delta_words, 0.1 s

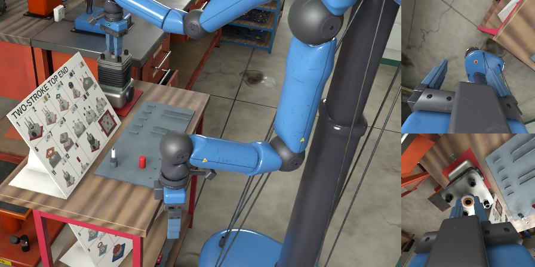R -257 757 1552, 0 100 0, 78 0 -62, 28. L -3 835 799, 0 100 0, -13 0 99, 94. Base. Camera 1775, 5 58 81, 100 -8 0

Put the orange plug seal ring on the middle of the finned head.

R right 1 up 16 near 12 ccw 6 open 3 L right 0 B500500500
